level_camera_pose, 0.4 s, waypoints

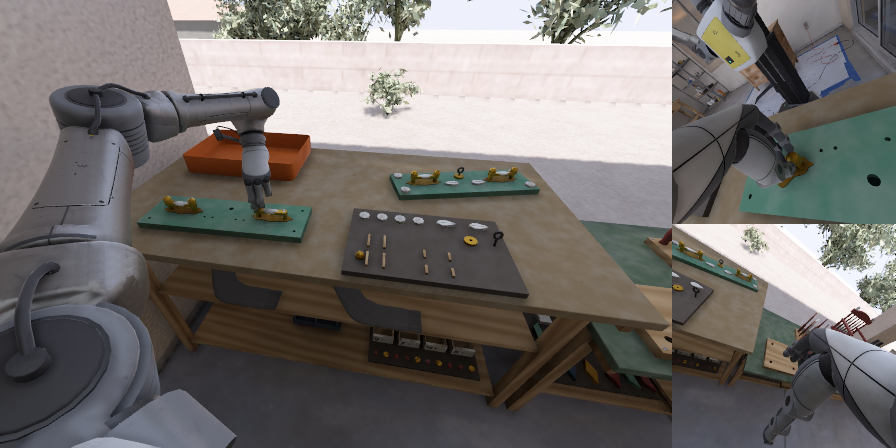R 613 228 82, 0 100 0, 49 0 87, 104, tips 9 -10 133, 25 112 135, 7 113 135, -11 113 131. L -214 415 610, 1 100 0, -27 0 96, 7, tips 16 -37 134, 26 -66 136, 7 -55 132, -11 -47 60. Base. Head 29 39. Camera 482, 0 63 78, 100 0 0
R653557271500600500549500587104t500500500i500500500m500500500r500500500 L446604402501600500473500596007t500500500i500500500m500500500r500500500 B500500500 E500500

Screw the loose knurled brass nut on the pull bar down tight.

L446604402501600500448500585010t500501500i501499500m500498501 E499500
